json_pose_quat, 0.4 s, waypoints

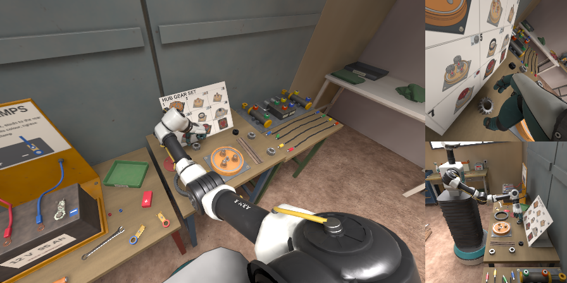R 615 -296 61, 0 0 -100, 16 -99 0, 66, tips 15 6 124, 24 88 125, 7 87 126, -10 40 66, -21 39 59. Base. Camera 100 -47 648, 57 -39 -72, -53 -85 4
{"arm": {"position": [0.615, -0.296, 0.061], "rotation": [0.001, -0.997, -0.083, 0.001], "gripper": 0.066, "thumb": [0.015, 0.006, 0.124], "index": [0.024, 0.088, 0.125], "middle": [0.007, 0.087, 0.126], "ring": [-0.010, 0.040, 0.066], "little": [-0.021, 0.039, 0.059]}, "base": [0.000, 0.000, 0.000]}

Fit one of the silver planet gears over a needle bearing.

{"arm": {"position": [0.614, -0.297, 0.049], "rotation": [0.002, -0.997, -0.083, 0.001], "gripper": 0.057, "thumb": [0.015, 0.011, 0.124], "index": [0.024, 0.083, 0.125], "middle": [0.007, 0.082, 0.126], "ring": [-0.010, 0.040, 0.065]}}
